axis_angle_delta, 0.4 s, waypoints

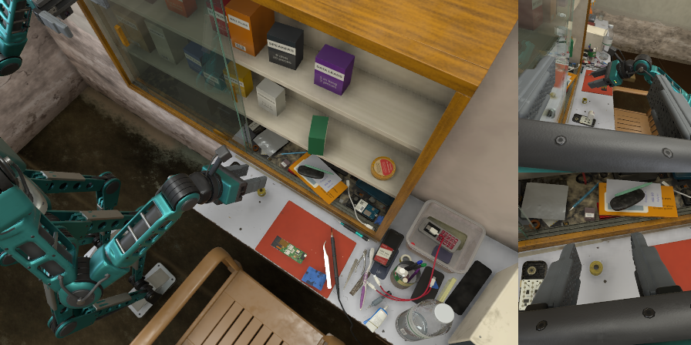R 430 -442 135, 75 -15 -64, -1 -98 22, 52. L 402 -30 420, 9 -99 -7, -100 -9 3, 94. Camera 182 -783 960, 29 36 -89, 66 -75 -9

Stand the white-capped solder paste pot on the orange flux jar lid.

right position: -0.4 2.7 -1.5; rotation: -0.43 0.61 0.66 25.4
left position: 0.0 0.0 0.0
